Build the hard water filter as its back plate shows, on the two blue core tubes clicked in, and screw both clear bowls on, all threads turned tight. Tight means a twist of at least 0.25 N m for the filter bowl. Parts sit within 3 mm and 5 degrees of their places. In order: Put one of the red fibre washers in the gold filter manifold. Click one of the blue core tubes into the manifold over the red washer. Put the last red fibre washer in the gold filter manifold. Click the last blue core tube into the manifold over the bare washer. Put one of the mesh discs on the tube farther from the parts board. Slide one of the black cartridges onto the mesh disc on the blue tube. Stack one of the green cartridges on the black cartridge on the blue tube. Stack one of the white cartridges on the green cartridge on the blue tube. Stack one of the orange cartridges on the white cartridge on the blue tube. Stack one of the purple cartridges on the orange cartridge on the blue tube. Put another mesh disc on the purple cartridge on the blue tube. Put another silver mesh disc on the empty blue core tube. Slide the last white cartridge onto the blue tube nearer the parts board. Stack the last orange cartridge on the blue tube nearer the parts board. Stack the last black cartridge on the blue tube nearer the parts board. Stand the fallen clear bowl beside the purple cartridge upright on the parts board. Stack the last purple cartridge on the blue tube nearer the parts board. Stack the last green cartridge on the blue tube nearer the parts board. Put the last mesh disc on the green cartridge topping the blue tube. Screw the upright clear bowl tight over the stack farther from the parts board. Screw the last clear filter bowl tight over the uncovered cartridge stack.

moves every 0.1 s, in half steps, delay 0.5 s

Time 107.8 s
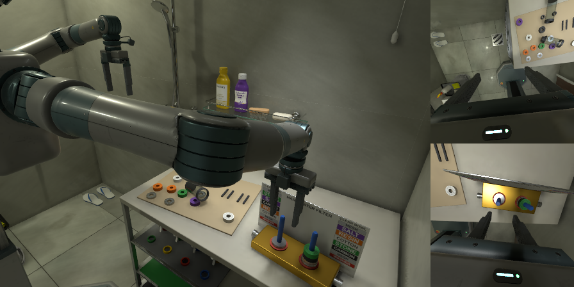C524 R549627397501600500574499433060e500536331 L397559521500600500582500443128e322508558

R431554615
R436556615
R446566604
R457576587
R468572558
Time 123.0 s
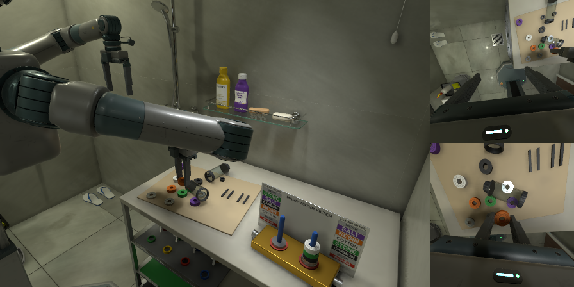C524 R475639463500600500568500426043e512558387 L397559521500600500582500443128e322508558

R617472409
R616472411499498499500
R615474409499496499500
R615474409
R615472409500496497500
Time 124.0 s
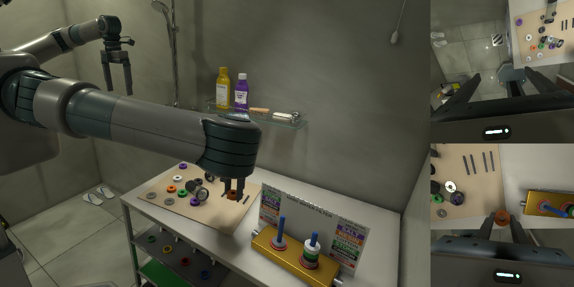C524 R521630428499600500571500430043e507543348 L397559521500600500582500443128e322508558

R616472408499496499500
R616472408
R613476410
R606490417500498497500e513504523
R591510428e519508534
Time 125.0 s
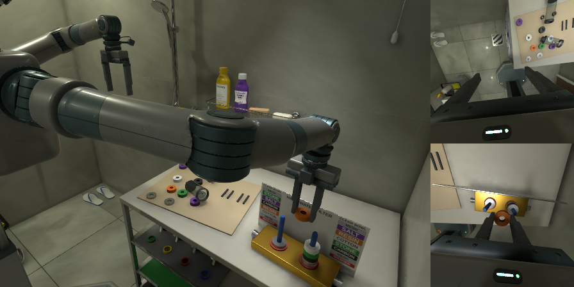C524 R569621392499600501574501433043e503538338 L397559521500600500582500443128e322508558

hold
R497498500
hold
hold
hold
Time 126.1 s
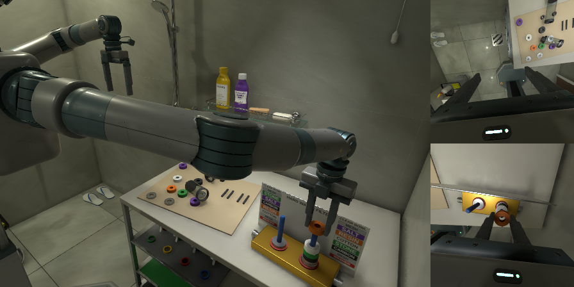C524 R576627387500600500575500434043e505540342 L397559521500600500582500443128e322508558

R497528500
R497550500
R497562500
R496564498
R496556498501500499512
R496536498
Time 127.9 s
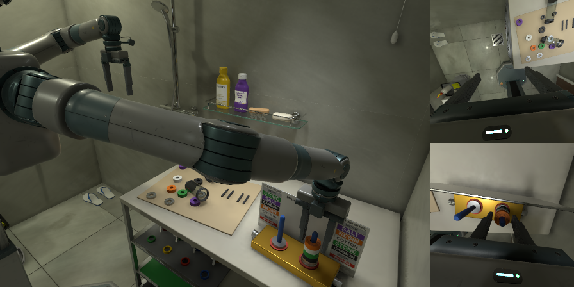C524 R576640387500600500575500434055e506543344 L397559521500600500582500443128e322508558

R392490598
R389504601
R386510601e514508528
R386512601e518508538
R388512602
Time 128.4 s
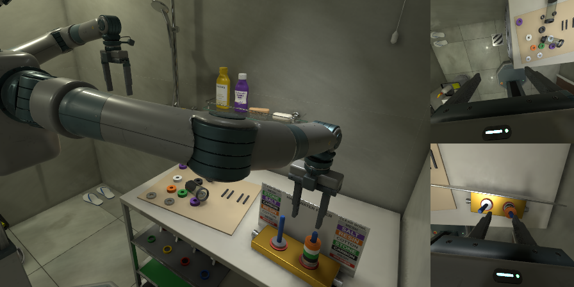C524 R566623396501600500575499434060e504539339 L397559521500600500582500443128e322508558

R388512602
R388512602
R388512602
R389512604
R392514607e525526595
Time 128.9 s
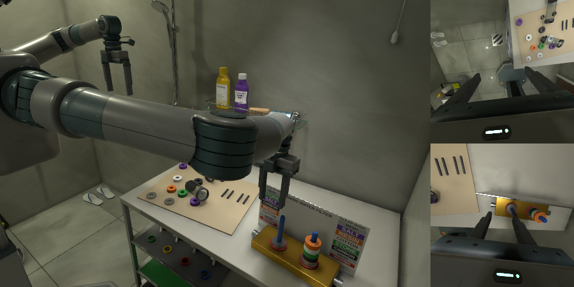C524 R546624415501600500575499434060e505539341 L397559521500600500582500443128e322508558

R397516610e525524606
R401516614e521528615
R404516615
R408518619
R412520621
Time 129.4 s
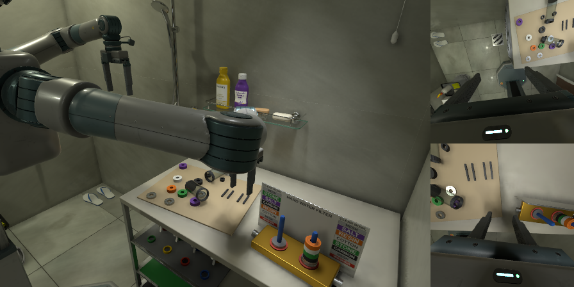C524 R522627438501600500575499434060e510545357 L397559521500600500582500443128e322508558

R417522624
R422522626
R423524627e480532646
R427526629e473528644
R428526630
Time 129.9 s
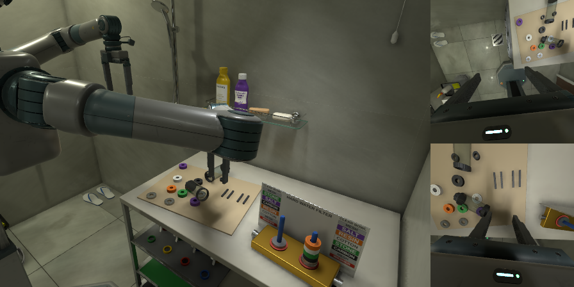C524 R502631462500600500575500434060e513551381 L397559521500600500582500443128e322508558

R431526630
R431526630
R431526630
R431526630
R431526630e423518633
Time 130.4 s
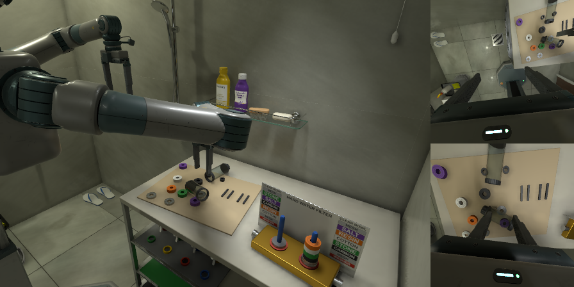C524 R488636485500600500575500434060e511556404 L397559521500600500582500443128e322508558

R431526630
R433528629
R439540618
R447554603
R465560569
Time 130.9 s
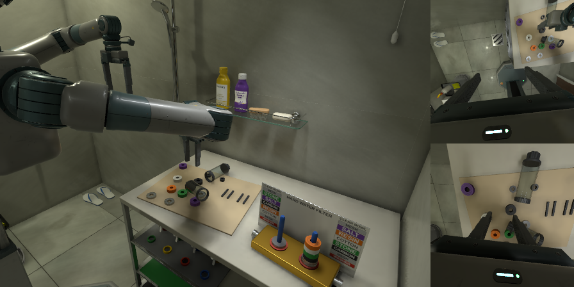C524 R473642515500600499575500434060e497563438 L397559521500600500582500443128e322508558

R481556539
R494536514
hold
hold
R500500497
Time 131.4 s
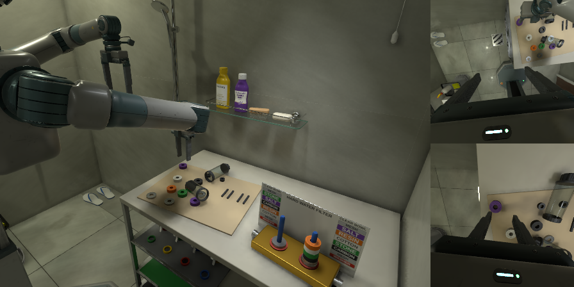C524 R460651540500600499575500434060e477568459 L397560521500600500582500443128e322507558

hold
hold
hold
hold
R502498496
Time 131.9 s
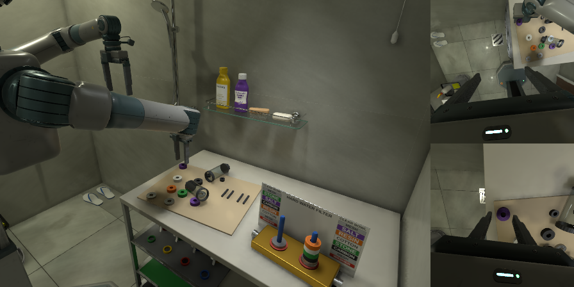C524 R459657543500600500575500434060e474571461 L397559521500600500582500443128e322507558

hold
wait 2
R503514495
R505530493
R505542493
R502540496e481516509
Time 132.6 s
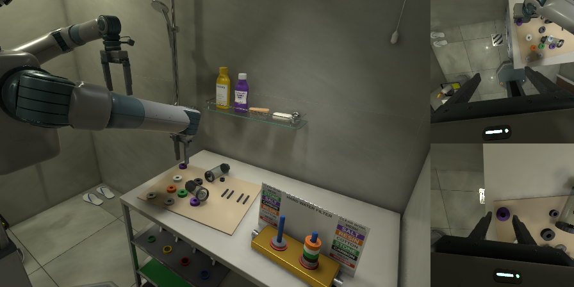C524 R459657543500600500575500434060e475571461 L397560521500600500582500443128e322507558

R500528497
hold
hold
R500498497500500500478
R500498497
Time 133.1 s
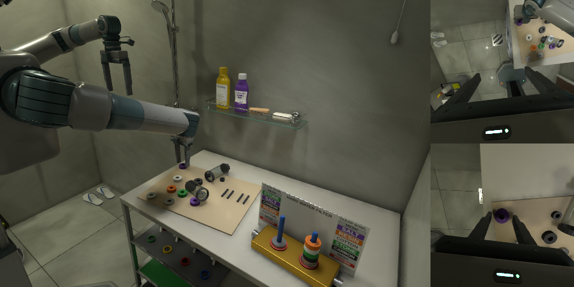C524 R460662542500600500575500434060e474573460 L397559521500600500582500443128e322507558

hold
hold
hold
R500498497500500500497
hold
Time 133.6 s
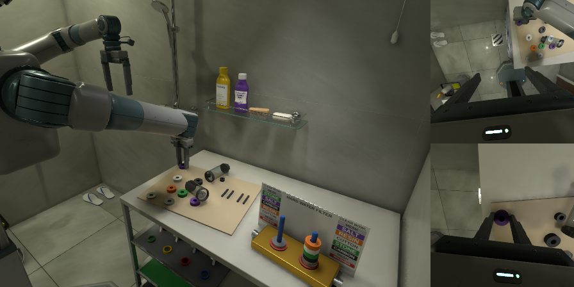C524 R460665542500600500575500434040e473574461 L397559521500600500582500443128e322507558

hold
R500474494
R505448488
R516422464
R530414434
R545426404
R557442383e595468400
R562458371
R563464369
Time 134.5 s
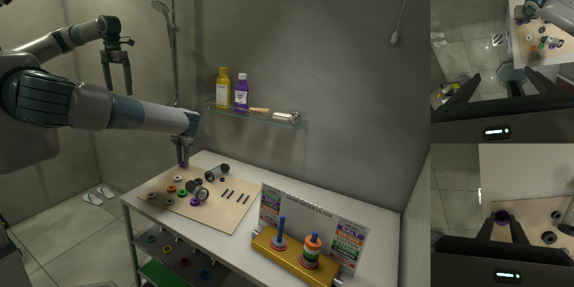C524 R461659541500600500575500434040e477571459 L397560521500600500582500443128e322507558

R562466368
R562466368
R562466368
R562464368e552470374
R560466369e545466372
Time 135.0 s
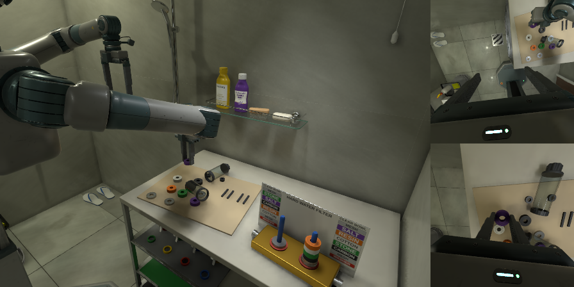C524 R470648522501600501575500434040e492566443 L397560521500600500582500443128e322508558

R562466371e536466375
R563466372e529464373
R566466372
R569468372
R571470375
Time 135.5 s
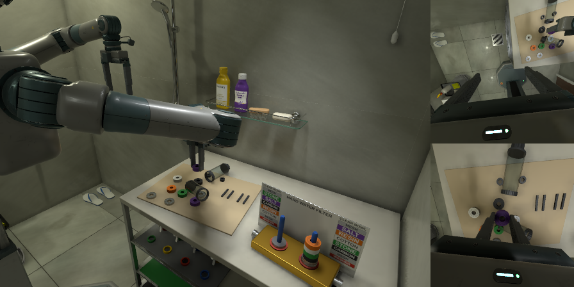C524 R484641495500600501575500434040e506561417 L397559521500600500582500443128e322508558

R577470379
R579470382
R582472385
R588474388
R592474389
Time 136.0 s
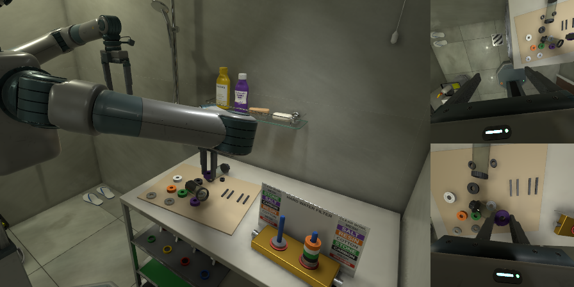C524 R499634466500600500575500434040e513552383 L397559521500600500582500443128e322508558

R594474392
R597476395
R598478397
R602478399
R602478399
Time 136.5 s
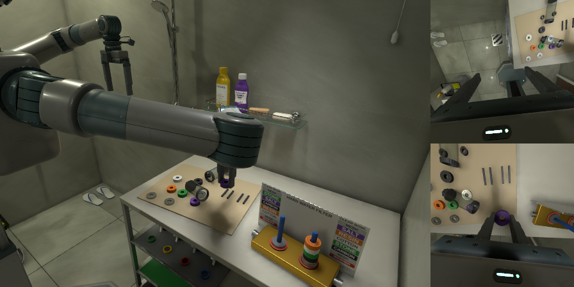C524 R515629445500600500575500434040e511547363 L397559521500600500582500443128e322508558

R602478399
R602480399
R602478401
R604478400
R602478401
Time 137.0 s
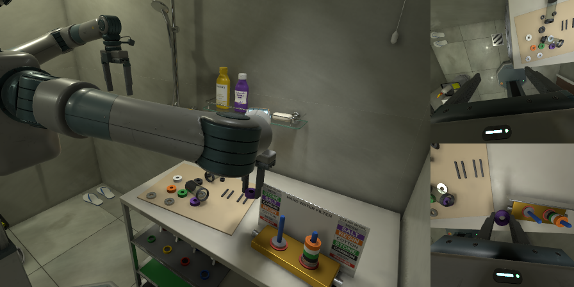C524 R538625422499600500575500434040e506541344 L397559521500600500582500443128e322508558

R601482400
R592498408e508498512
R579516420
R556532445
R532538469
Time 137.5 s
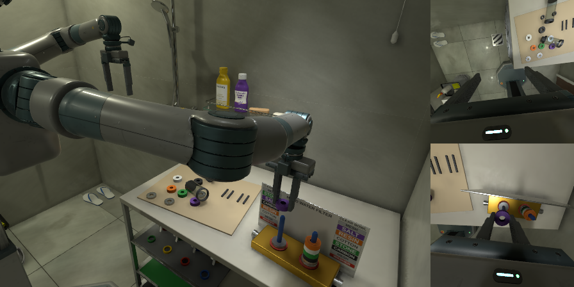C524 R560621401499600500575501434040e504539339 L397559521500600500582500443128e322508558

R512530487
hold
hold
hold
hold
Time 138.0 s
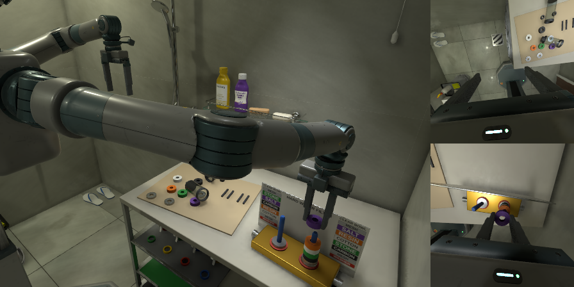C524 R576624387499600500575501434040e505539342 L397559521500600500582500443128e322508558

R497498500
hold
hold
R493498501
hold
hold
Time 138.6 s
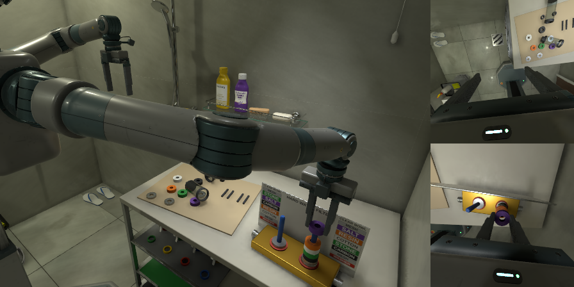C524 R576627386500600500575500434040e505540342 L397559521500600500582500443128e322508558

R496496501
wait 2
R497508500
R497520500
R497536500
R497544500
R497544500
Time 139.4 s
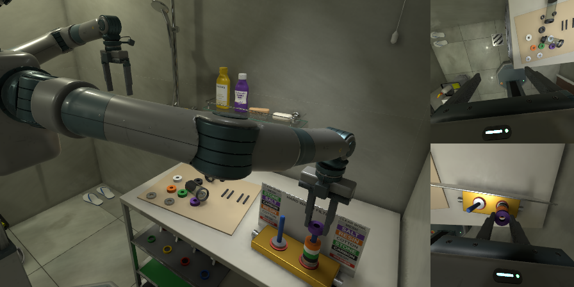C524 R576627387500600500575500434040e505540342 L397559521500600500582500443128e322508558

R499540499500500500515
hold
R497512500
hold
hold
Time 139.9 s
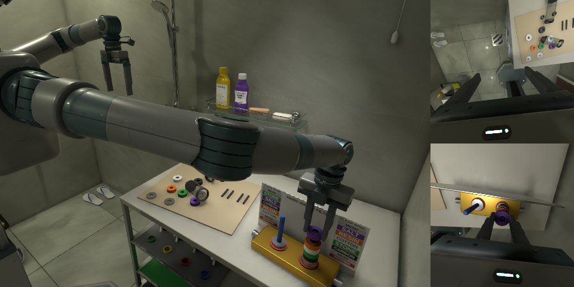C524 R576634387500600500575500434040e506542344 L397559521500600500582500443128e322508558

hold
hold
R497470500
R494442500
R481408509
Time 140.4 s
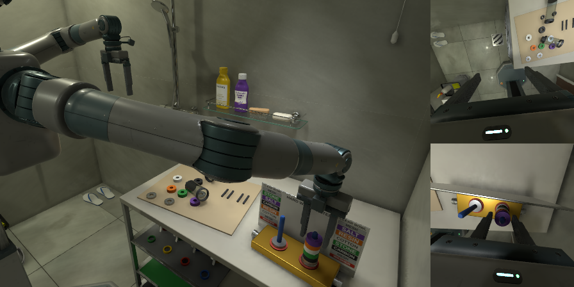C524 R576638387500600500575500434055e506543345 L397559521500600500582500443128e322508558

R462394520500500500505
R431412543
R403446559500500500500
R385484572
R379510578
R376524580
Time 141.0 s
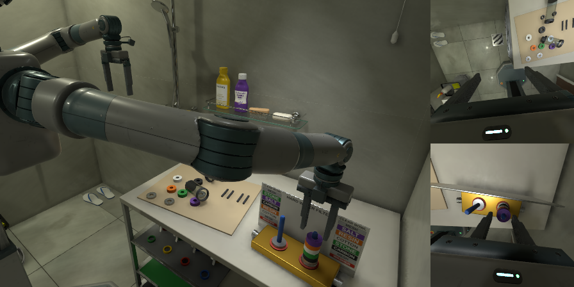C524 R574626388500600500575500434057e505540341 L397559521500600500582500443128e322508558

R375530579
R372530579
R372532579
R373532580
R373532580e522516542
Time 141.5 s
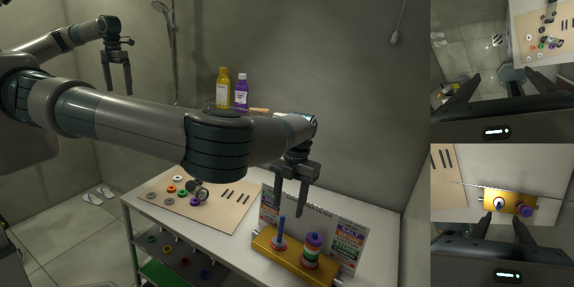C524 R555621401501600499575499434060e502537336 L397559521500600500582500443128e322508558

R375530579
R376530580
R375530579
R375530579
R375530579
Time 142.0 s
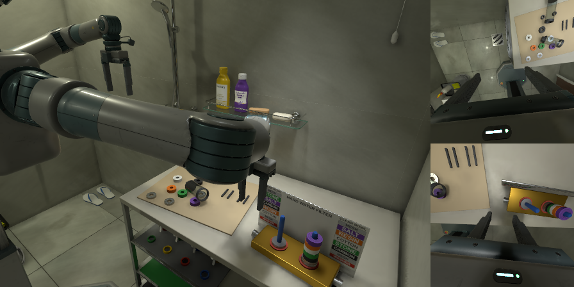C524 R527629418501600500575499434060e504540339 L397559521500600500582500443128e322508558

R375530579
R375530579e520546607
R375530579e517546616
R375530579
R375530579
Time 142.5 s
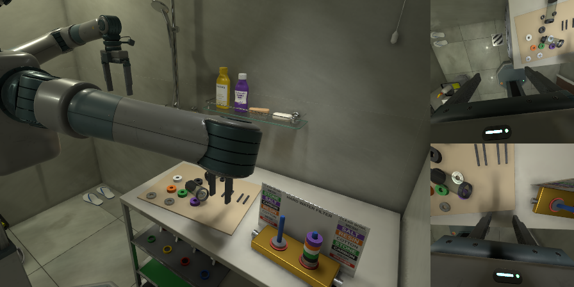C524 R502636435500600500575499434060e509546353 L397559521500600500582500443128e322508558

R375530579
R376534578
R387544571
R404556561
R432562541e473554575
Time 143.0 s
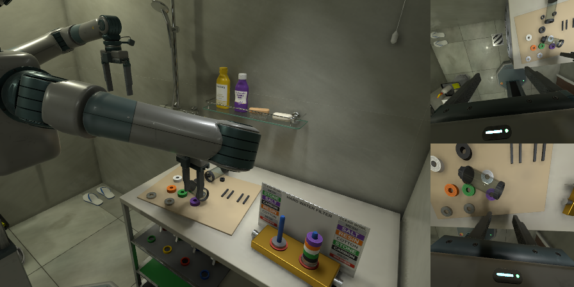C524 R480642450500600500575500434060e512554371 L397560521500600500582500443128e322508558

R462556523e480538544
R482538510
R493518501
hold
hold
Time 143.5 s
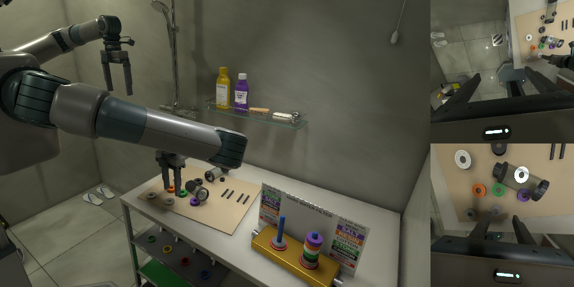C524 R457651464500600499575500434060e509568397 L397560521500600500582500443128e322508558

hold
hold
R500516500
R499534501
R499546501
R499544501
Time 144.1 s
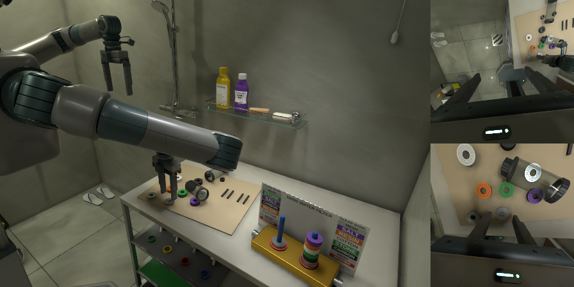C524 R454657466500600500575500434060e506573402 L397559521500600500582500443128e322508558

R499530499
hold
R499504499
R499500499501500499478
hold
hold
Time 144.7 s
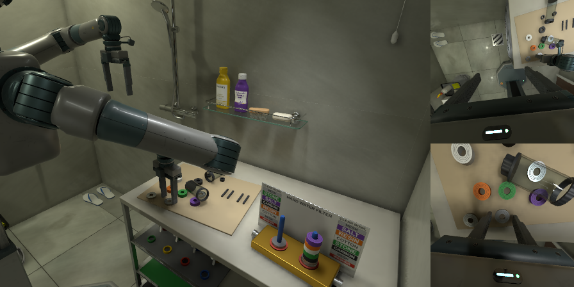C524 R454663467500600500575500434060e505576402 L397559521500600500582500443128e322508558

R499498499500500500497
hold
hold
hold
hold
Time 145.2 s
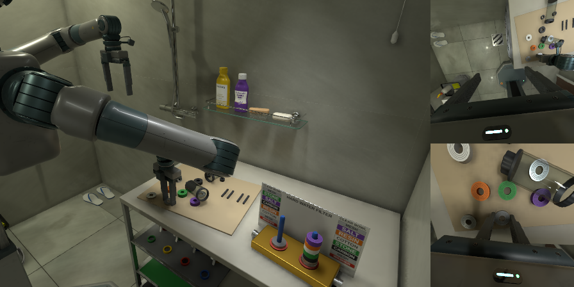C524 R454666467500600500575500434040e504577402 L397559521500600500582500443128e322508558

R500498500
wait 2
R500472497
R506444495
R521410484
R540392470e531428459
R567398452
R589414437
R605436426
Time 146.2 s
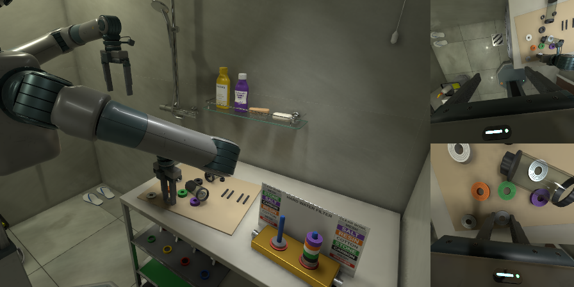C524 R454662467500600500575500434040e505575401 L397560521500600500582500443128e322508558

R615450422
R618460419
R621462419
R620462418e488444387
R620462418e484446394
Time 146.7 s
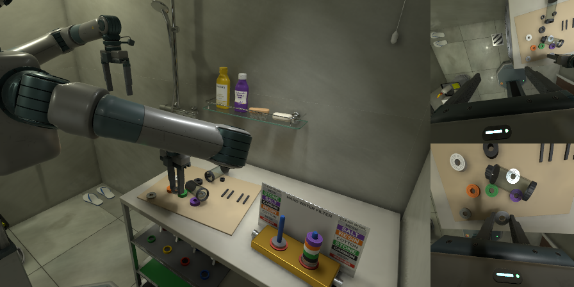C524 R468644457500600501575500434040e511561385 L397559521500600500582500443128e322508558

R620462418e480450405
R620462418
R620462418
R620462418
R620462418
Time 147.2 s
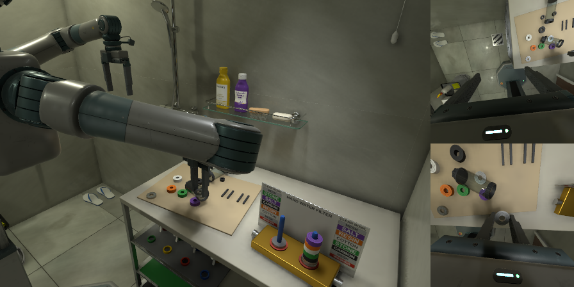C524 R491637443499600500575501434040e511551364 L397559521500600500582500443128e322508558

R620462418
R620462418
R618462416
R617462418
R620462418
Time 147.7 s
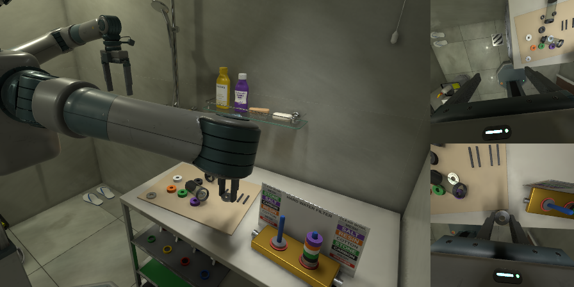C524 R516630426499600500575501434040e506542345 L397559521500600500582500443128e322508558

R620462418
R620464418
R620468418
R615478419
R601510430
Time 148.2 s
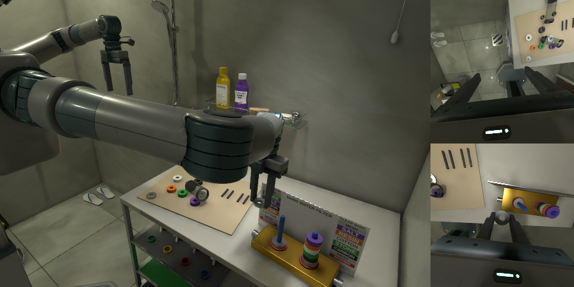C524 R541622409499600501575501434040e502537336 L397559521500600500582500443128e322508558

R583544443
R553562464
R528560480e511516528
R509540492e509508519
R500518497
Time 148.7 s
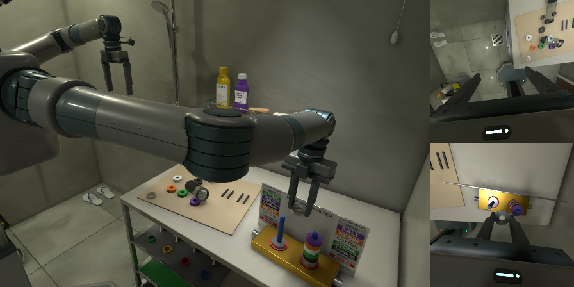C524 R569617391499600501575501434040e503537338 L397559521500600500582500443128e322508558

hold
hold
hold
hold
hold
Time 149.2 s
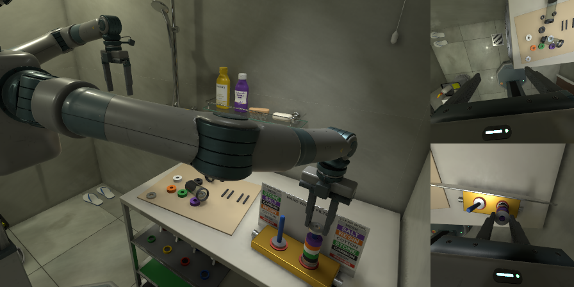C524 R576627387499600500575501434040e505540342 L397560521500600500582500443128e322508558

hold
R496496501
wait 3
R497510500
R497522500
R497534500
R497536500500500500515
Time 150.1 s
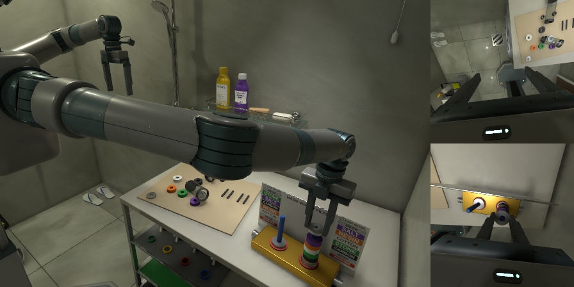C524 R576628387500600500575500434040e505540342 L397559521500600500582500443128e322508558

R497526500
hold
hold
hold
hold
R497472500
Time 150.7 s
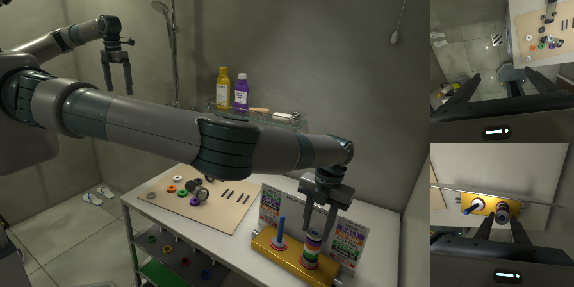C524 R576633387500600500575500434055e506542344 L397559521500600500582500443128e322508558

R491444502
R475414514
R452402527500500500505
R422422548
R399454560
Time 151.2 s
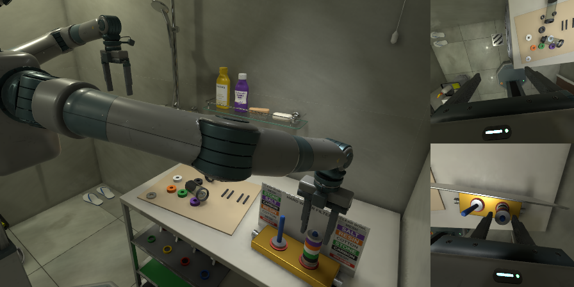C524 R576634387500600500575500434055e506542344 L397559521500600500582500443128e322508558

R382490572500500500500
R376512575
R372522576
R372526576
R372528579
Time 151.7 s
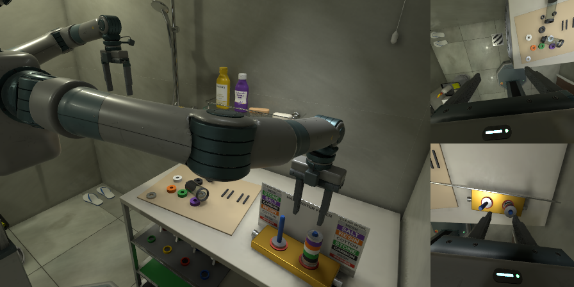C524 R566619393500600500575500434060e503537337 L397559521500600500582500443128e322508558

R372528579
R372528579
R373528577e522516542
R373526577e524516551
R375526576
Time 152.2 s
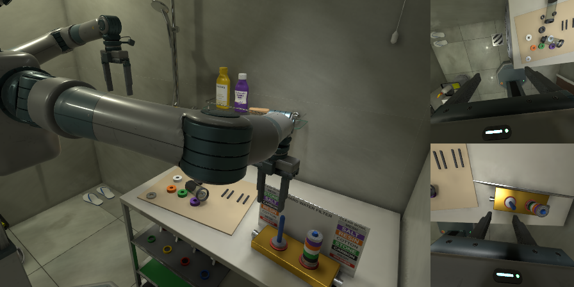C524 R541622409501600500575499433060e502537335 L397559521500600500582500443128e322508558

R375526576
R374526575
R375526576
R375526576
R373526577
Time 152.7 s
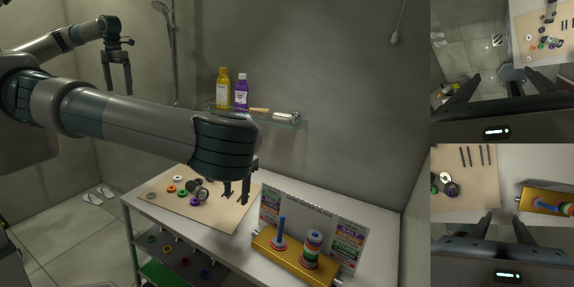C524 R515629425501600500575499433060e505540343 L397559521500600500582500443128e322508558

R373526577e518548620
R373526577
R375526576
R375526576
R375526576
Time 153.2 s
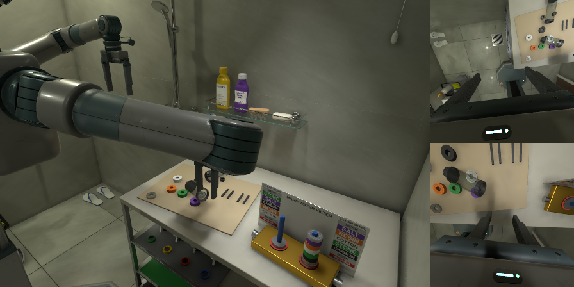C524 R490635441501600500575500433060e510549360 L397559521500600500582500443128e322508558

R375526576e478556647
R375528576
R375526576
R376530575
R387540568
